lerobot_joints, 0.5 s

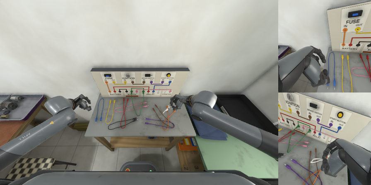R joints -1 75 -26 134 44 -51 65, 464 -220 173, -10 34 -93, 99 -2 -12, 0, tips 18 38 108, 24 52 109, 6 44 67, -13 42 60. L joints -19 70 -9 131 30 -56 89, 471 331 169, 12 -37 -92, -82 -56 11, 11, tips 17 -27 107, 26 -65 109, 6 -44 75, -13 -40 67. Torso joints 747. Base. Head 0 49. Camera 128 0 699, 66 0 -75, 0 -100 0
{"right_j1.pos": -0.7, "right_j2.pos": 75.2, "right_j3.pos": -26.0, "right_j4.pos": 134.1, "right_j5.pos": 44.1, "right_j6.pos": -50.5, "right_j7.pos": 65.3, "right_grip.pos": 0, "right_thumb_x.pos": 17.7, "right_thumb_y.pos": 38.3, "right_thumb_z.pos": 108.2, "right_index_x.pos": 24.3, "right_index_y.pos": 51.6, "right_index_z.pos": 109.3, "right_middle_x.pos": 5.6, "right_middle_y.pos": 44.4, "right_middle_z.pos": 67.1, "right_ring_x.pos": -13.4, "right_ring_y.pos": 42.1, "right_ring_z.pos": 59.6, "left_j1.pos": -19.2, "left_j2.pos": 70.1, "left_j3.pos": -9.3, "left_j4.pos": 131.4, "left_j5.pos": 29.8, "left_j6.pos": -56.2, "left_j7.pos": 89.2, "left_grip.pos": 11, "left_thumb_x.pos": 17.4, "left_thumb_y.pos": -27.0, "left_thumb_z.pos": 107.3, "left_index_x.pos": 25.6, "left_index_y.pos": -65.0, "left_index_z.pos": 108.7, "left_middle_x.pos": 5.6, "left_middle_y.pos": -43.8, "left_middle_z.pos": 75.1, "left_ring_x.pos": -13.1, "left_ring_y.pos": -40.1, "left_ring_z.pos": 67.0, "t1.pos": 746.9, "forward.pos": 0.0, "left.pos": 0.0, "turn_left.pos": 0.0, "pan.pos": 0.1, "tilt.pos": 48.7}

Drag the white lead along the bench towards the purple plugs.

{"right_j1.pos": -13.8, "right_j2.pos": 64.1, "right_j3.pos": -35.3, "right_j4.pos": 131.1, "right_j5.pos": 18.2, "right_j6.pos": -44.9, "right_j7.pos": 70.2, "right_grip.pos": 0, "right_thumb_x.pos": 17.7, "right_thumb_y.pos": 42.2, "right_thumb_z.pos": 106.2, "right_index_x.pos": 24.3, "right_index_y.pos": 48.4, "right_index_z.pos": 107.4, "right_middle_x.pos": 5.6, "right_middle_y.pos": 44.3, "right_middle_z.pos": 66.8, "right_ring_x.pos": -13.4, "right_ring_y.pos": 42.1, "right_ring_z.pos": 59.7, "left_j1.pos": -19.0, "left_j2.pos": 70.0, "left_j3.pos": -9.5, "left_j4.pos": 131.3, "left_j5.pos": 29.7, "left_j6.pos": -56.3, "left_j7.pos": 89.2, "left_grip.pos": 11, "left_thumb_x.pos": 17.5, "left_thumb_y.pos": -26.8, "left_thumb_z.pos": 107.5, "left_index_x.pos": 25.7, "left_index_y.pos": -65.8, "left_index_z.pos": 109.1, "left_middle_x.pos": 5.6, "left_middle_y.pos": -43.6, "left_middle_z.pos": 74.4, "left_ring_x.pos": -13.3, "left_ring_y.pos": -40.7, "left_ring_z.pos": 66.8, "t1.pos": 747.0, "forward.pos": 0.0, "left.pos": 0.0, "turn_left.pos": 0.0, "pan.pos": 0.2, "tilt.pos": 48.7}
